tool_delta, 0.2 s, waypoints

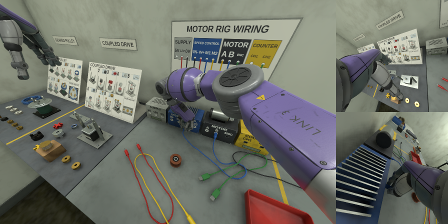R 84 393 406, 0 100 0, 81 0 -59, 6, tips 14 34 125, 24 55 126, 6 55 126, -10 43 56. L -327 81 306, 0 100 0, 18 0 -98, 96, tips 15 12 123, 21 -106 124, 4 -106 125, -13 -107 122. Base. Camera 444, 0 59 80, 100 0 0

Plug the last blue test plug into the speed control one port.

R508498500500500500494t502515496i498492497m499494497r500500500 L500500499500500500500 B500500500
